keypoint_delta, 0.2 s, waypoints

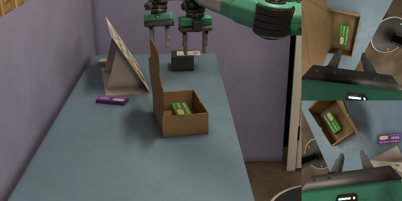R 18 481 1845, 0 95 -31, -97 8 25, 46. L 139 456 1650, -1 100 0, 99 1 14, 57. Base. Camera 727, -1 36 93, 100 4 0

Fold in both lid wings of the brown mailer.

R460492487504499504512494472 L495453500496499499508500501 B500500500
